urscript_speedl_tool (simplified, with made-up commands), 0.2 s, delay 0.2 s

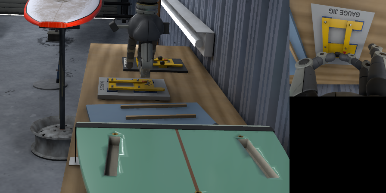R 12 359 1343, -1 100 5, -11 -5 99, 8, tips 0 -19 158, 30 100 174, 0 13 160, -30 100 173. Camera 414, 1 30 95, 100 -5 0

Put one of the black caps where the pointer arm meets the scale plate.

speedl(in_tool([0.011, 0.024, 0.016, -0.01, -0.01, 0.05]), a=5)
rq_move(255)
set_thumb([0.000, 0.000, 0.000])
set_index([0.000, 0.000, 0.000])
set_middle([0.000, 0.000, 0.000])
set_ring([0.000, 0.000, 0.000])
